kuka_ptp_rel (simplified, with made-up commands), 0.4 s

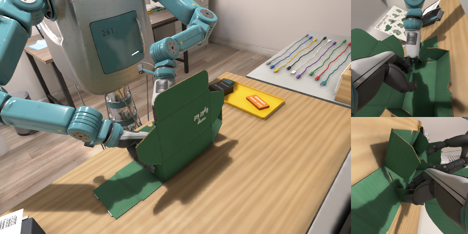R joints 42 52 -60 95 79 -31 -76, 519 -214 36, 58 -1 -82, 3 100 1, 0, tips 10 38 124, 22 51 124, 4 51 125. L joints 66 8 -83 91 37 -58 36, 462 -113 97, 8 -4 -100, -64 77 -8, 35, tips 16 -25 123, 21 -73 125, 4 -77 124. Torso joints 350. Base. Camera 901 -465 537, -59 54 -60, 72 69 -8

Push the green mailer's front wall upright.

R: PTP_REL {A1 0.59, A2 -0.78, A3 0.05, A4 -1.25, A5 0.72, A6 -0.46, A7 -0.88}
L: PTP_REL {A1 -10.41, A2 11.71, A3 -5.21, A4 21.92, A5 -26.56, A6 11.81, A7 0.47}
L: GRIP(35.8)
L: SET_thumb({thumb_x -0.7, thumb_y 1.9, thumb_z 2.0})
L: SET_index({index_x 0.5, index_y 2.3, index_z 1.0})
L: SET_middle({middle_x 0.0, middle_y 4.5, middle_z 1.0})
